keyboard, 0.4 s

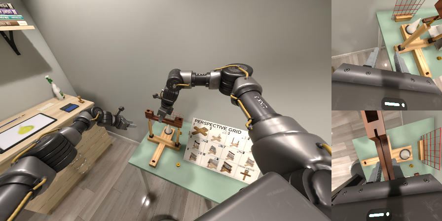R -27 486 511, -25 96 10, 38 0 93, 29. L -234 574 550, 53 70 48, 67 0 -74, 43. Base. Head -23 39. Camera 1523, 0 63 78, 100 0 0

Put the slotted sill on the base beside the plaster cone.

R> f8 x29
